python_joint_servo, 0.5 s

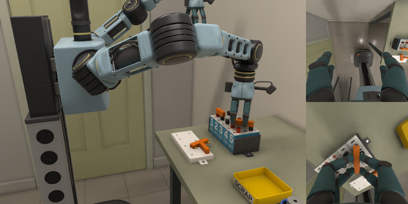R joints -52 131 46 90 -65 78 -23, 510 -306 98, -2 -1 -100, -62 -79 1, 7, tips 19 -12 128, 19 11 129, -19 11 129, -19 -12 129. L joints 130 4 -118 26 -50 115 -69, 549 152 361, 0 0 -100, 0 -100 0, 112, tips 19 66 131, 19 -66 131, -19 -66 131, -19 66 131. Torso joints 583. Base. Camera 55 -945 434, 24 91 -34, 96 -26 -2
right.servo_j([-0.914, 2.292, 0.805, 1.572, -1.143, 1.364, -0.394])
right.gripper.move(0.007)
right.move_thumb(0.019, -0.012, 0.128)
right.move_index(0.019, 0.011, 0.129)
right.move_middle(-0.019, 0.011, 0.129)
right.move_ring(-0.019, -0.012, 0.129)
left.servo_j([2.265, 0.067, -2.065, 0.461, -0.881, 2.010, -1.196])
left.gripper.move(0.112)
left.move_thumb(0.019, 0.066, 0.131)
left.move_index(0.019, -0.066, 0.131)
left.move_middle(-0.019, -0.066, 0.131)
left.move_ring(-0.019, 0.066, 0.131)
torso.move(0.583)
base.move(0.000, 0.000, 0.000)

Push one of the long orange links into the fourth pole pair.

right.servo_j([-0.833, 2.249, 0.819, 1.662, -1.148, 1.423, -0.280])
right.gripper.move(0.067)
right.move_thumb(0.019, -0.049, 0.130)
right.move_index(0.019, 0.046, 0.130)
right.move_middle(-0.019, 0.047, 0.131)
right.move_ring(-0.019, -0.048, 0.131)
left.servo_j([2.269, 0.071, -2.064, 0.469, -0.880, 2.010, -1.193])
